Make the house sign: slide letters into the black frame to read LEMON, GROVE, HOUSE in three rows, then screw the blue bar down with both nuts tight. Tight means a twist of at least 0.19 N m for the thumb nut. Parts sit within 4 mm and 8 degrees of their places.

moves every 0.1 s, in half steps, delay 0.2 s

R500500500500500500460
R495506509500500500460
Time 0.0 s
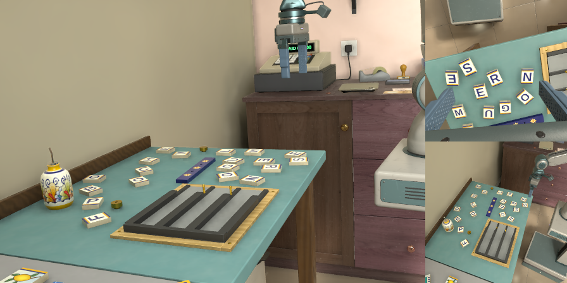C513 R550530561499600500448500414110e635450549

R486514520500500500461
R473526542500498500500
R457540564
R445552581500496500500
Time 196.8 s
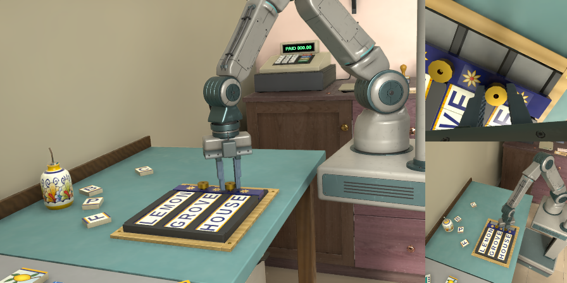C513 R502591520500600499600500492026e553469556

R500500500500618500500
R500500500500618500500e517496458
R500500500500618500500
R500500500500620500500
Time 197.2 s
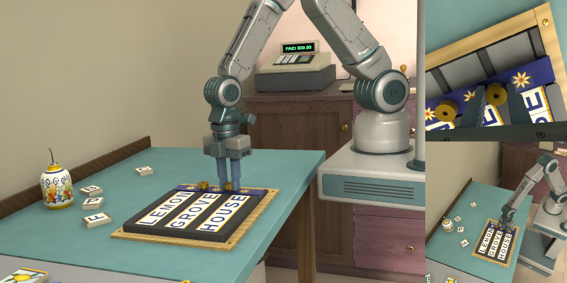C513 R502591520500600499562500422026e556468548

R500500500500620500500
R500500500500618500500
R500500500500618500500
R500500500500620500500
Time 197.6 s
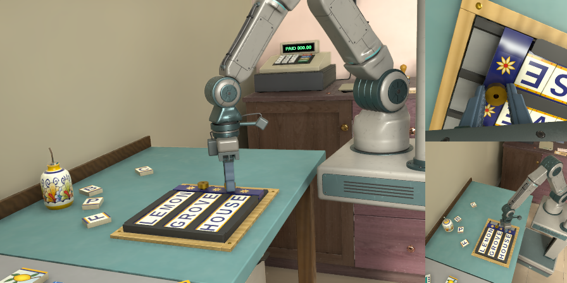C513 R502591521499600499484499401026e559468541

R500500500500620500500
R500500500500618500500
R500500500500618500500
R500500500500620500500
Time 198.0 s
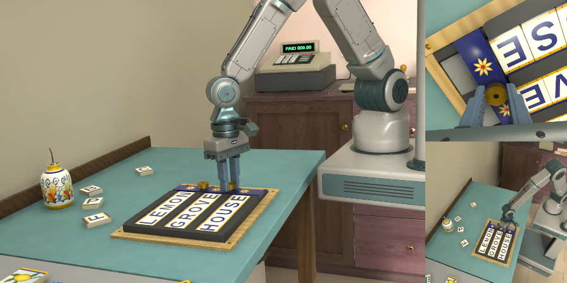C513 R502591521499600500417499444026e562469534

R500500500500620500500
R500500500500618500500
R500500500500618500500e519516453
R500500500500620500500
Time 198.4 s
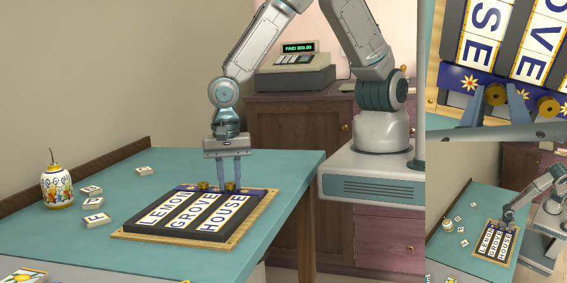C513 R502592521499600500403499523026e565471527

R500500500500620500500
R500500500500618500500
R500500500500594500500
R500500500500550500500
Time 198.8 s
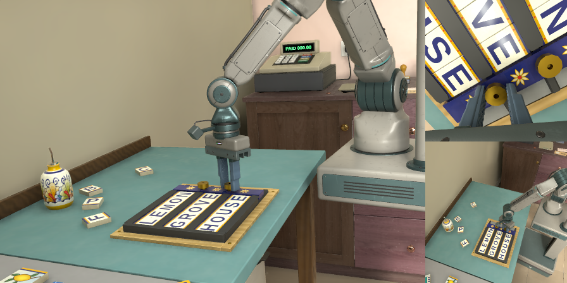C513 R502592521499600500451499587026e569474518

R500500500500516500500
hold
hold
R500500500500498500511
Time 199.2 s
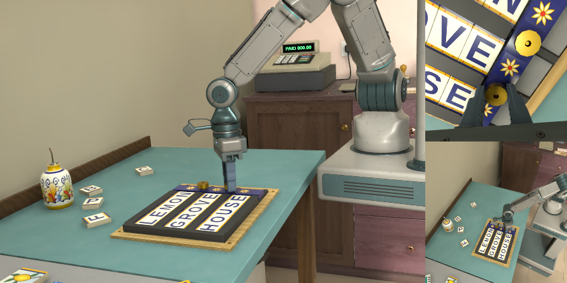C513 R502592521499600500482500598026e570476516

hold
hold
hold
R500500502500494500500
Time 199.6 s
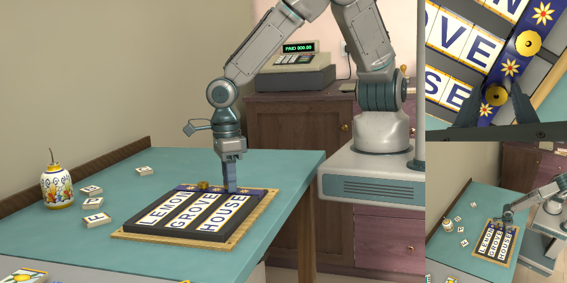C513 R502592521499600500481500598037e569476516

R500500502500458500500
R502500502500416500500
R500500500500392500500
R500498500500386500500
R500498500500386500500
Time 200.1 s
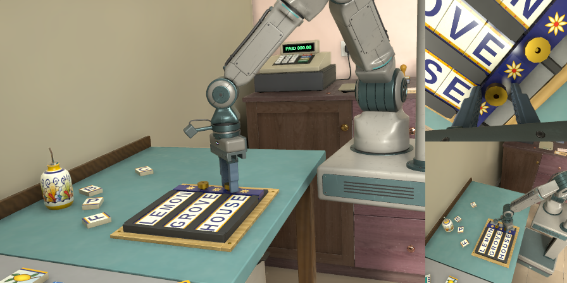C513 R502592521499600500447499585037e568473521

R500498500500386500500
R500500500500388500500
R500500500500388500500
R502500500500386500500
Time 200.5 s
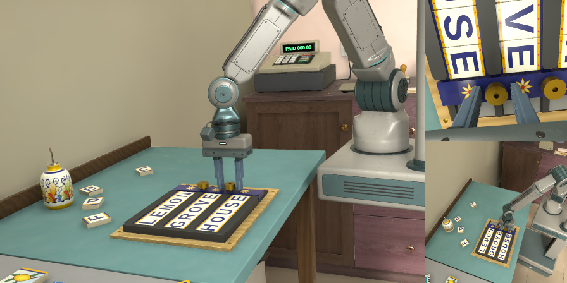C513 R502592521499600500405499532037e565471527

R500500500500386500500
R500500500500386500500
R500500500500388500500
R500498502500388500500
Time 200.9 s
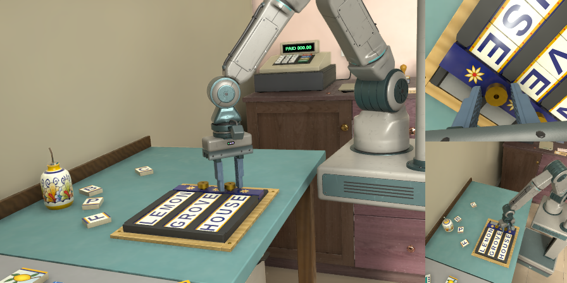C513 R502592521499600500411499455037e562469534

R500498502500386500500
R500500500500386500500
R500500500500386500500e487500526
R500500500500388500500
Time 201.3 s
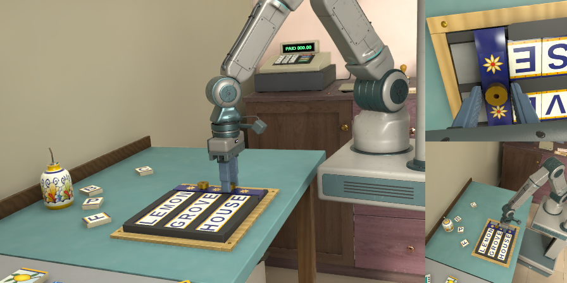C513 R502591521499600499478499402037e559468543

R500500500500388500500
R500500500500388500500
R500500500500386500500
R500500500500386500500
